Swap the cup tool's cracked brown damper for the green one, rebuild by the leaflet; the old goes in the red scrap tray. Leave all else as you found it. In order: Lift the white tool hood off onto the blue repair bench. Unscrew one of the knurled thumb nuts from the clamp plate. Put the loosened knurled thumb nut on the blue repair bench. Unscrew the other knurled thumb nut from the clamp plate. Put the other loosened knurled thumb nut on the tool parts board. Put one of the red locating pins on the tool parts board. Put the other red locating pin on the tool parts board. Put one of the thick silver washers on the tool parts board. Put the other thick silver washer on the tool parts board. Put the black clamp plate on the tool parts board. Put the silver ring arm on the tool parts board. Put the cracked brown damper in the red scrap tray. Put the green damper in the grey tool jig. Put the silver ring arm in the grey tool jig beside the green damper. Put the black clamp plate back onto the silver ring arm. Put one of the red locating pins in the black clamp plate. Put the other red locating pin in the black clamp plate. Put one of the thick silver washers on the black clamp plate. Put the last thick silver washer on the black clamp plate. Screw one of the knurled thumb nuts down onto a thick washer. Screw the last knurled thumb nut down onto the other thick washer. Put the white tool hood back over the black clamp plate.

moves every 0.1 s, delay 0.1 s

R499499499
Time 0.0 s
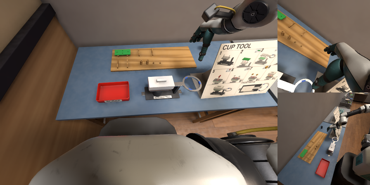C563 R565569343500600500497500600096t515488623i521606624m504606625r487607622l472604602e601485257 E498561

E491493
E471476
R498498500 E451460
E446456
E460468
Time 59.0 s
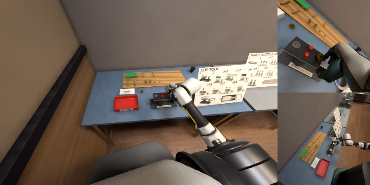C550 R555630358500600500492500600023t515521624i514574626m506543574r490540566l479539559e585617266 E485550

R480498492i501499500
R488499485
R496499481i502493499
R506499481i502491499
R515499483i501489499
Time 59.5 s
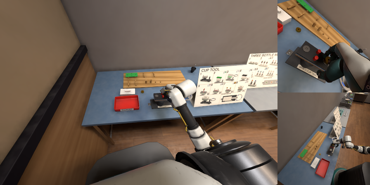C550 R552630352500600501491499600025t515521624i517578626m506543574r490540566l479539559e582620263 E485550

R522499493i499489499
R524500505i497492499
R515500516i498501500
R502500521i498504500
R488499518i498505500
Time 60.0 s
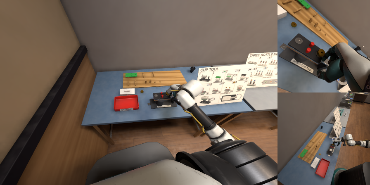C550 R558630356500600500491500600018t515521624i516565624m506543574r490540566l479539559e593611265 E485550

R480498510i498507501
R478498500i499506501
R480499492
R487499485i501496500
R495499481i502493500
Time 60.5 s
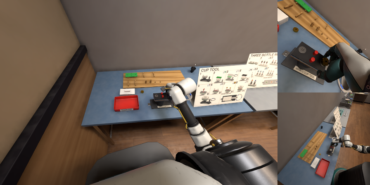C550 R551630355500600500491500600025t515521624i513579626m506543574r490540566l479539559e578621266 E485550

R506499480i502491499
R516499483i501489499
R522499493i499489499
R525499505i498493499
R515500516i498502500
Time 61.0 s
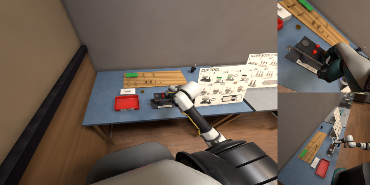C550 R558630352500600501490499600018t515521624i517564624m506543574r490540566l479539559e598610262 E485550

R502500522i498505500
R487498523i498505500
R480497520i499506501
R483497512
R492498504i500502501
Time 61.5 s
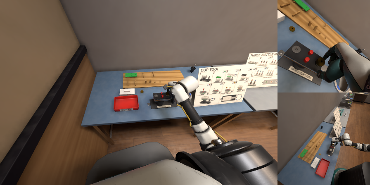C550 R554630360500600500491500600022t515521624i515572625m506543574r490540566l479539559e581619270 E485550

hold
Ri500499500
hold
hold
hold
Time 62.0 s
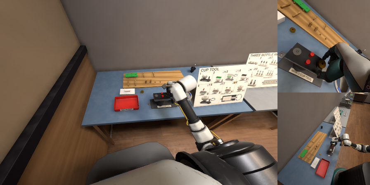C550 R554630361500600500491500600022t515521624i515572626m506543574r490540566l479539559e580619270 E485550

R497498501
R497499501
hold
hold
hold
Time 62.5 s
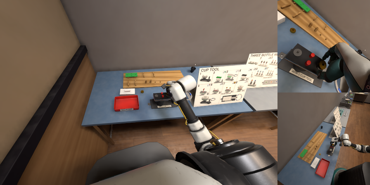C550 R554630361500600500491500600022t515521624i515572626m506543574r490540566l479539559e579619270 E485550

R494499490
R490499480
R490499476
R495499478
R506500481i501491499
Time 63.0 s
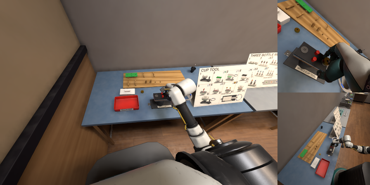C550 R551630353500600501491499600025t515521624i515579626m506543574r490540566l479539559e579621264 E485550

R516500485i500489499
R522500495i499489498
R525500507i498493498
R519500520i497502500
R507500527i497506501
